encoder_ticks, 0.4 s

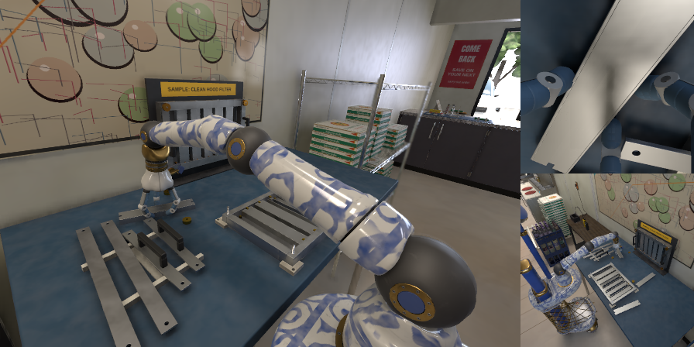R joints 2 68 18 35 -17 74 -153, 729 43 878, 9 1 -100, -95 31 -8, 48, tips 0 -37 147, 24 18 145, -24 18 145. Torso joints 502. Base. Camera 77 333 1301, 59 -71 -39, -75 -66 7
2070,2818,2258,2449,1850,2885,307,48,0,-37,147,24,18,145,-24,18,145,502,0,0,2048

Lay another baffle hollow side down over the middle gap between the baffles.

2074,2782,2261,2472,1852,2898,310,33,0,-23,143,18,10,142,-18,10,142,502,0,0,2048
